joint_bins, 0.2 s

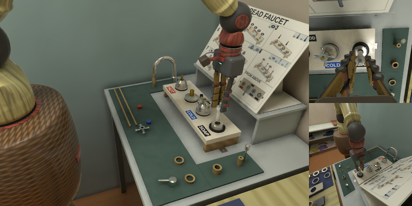R joints -4 27 30 76 0 46 -10, 679 48 152, 1 0 -100, 24 -97 0, 21. Torso joints 253. Camera 397 -597 599, 8 83 -55, 100 -10 -1

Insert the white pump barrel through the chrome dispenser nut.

128 129 128 127 128 129 128 32 128
